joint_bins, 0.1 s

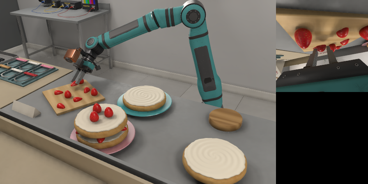R joints 80 8 104 55 52 -88, 336 -710 57, 71 -27 -65, 36 93 0, 30. Camera 1494 57 699, -83 -30 -48, -31 95 -5

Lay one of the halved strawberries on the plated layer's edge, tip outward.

128 128 128 128 128 128 67
